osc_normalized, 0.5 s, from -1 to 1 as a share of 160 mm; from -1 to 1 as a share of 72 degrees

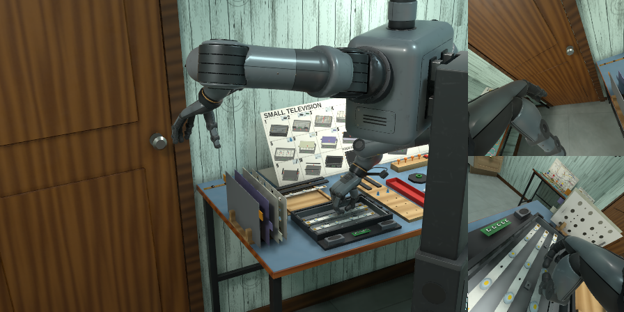R 308 -258 20, 3 3 -100, 51 86 4, 1, tips 17 33 107, 25 56 109, 6 45 63, -14 43 56. L 530 199 401, 0 1 -100, -100 0 0, 96, tips 17 13 122, 29 -106 123, 6 -107 125, -18 -107 121. Base. Camera -432 1310 968, 56 -73 -39, -81 -59 -5

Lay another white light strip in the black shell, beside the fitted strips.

[0.000, -0.024, -0.039, 0.006, 0.008, -0.014, 1.00, 0.000, 0.000, 0.000, 0.000, 0.000, 0.000, 0.000, 0.000, 0.000, 0.000, 0.000, 0.000, 0.000, 0.000, 0.000, 0.000, 0.000, 0.000, -1.00, 0.000, 0.000, 0.000, 0.000, 0.000, 0.000, 0.000, 0.000, 0.000, 0.000, 0.000, 0.000, 0.000, 0.000, 0.000]
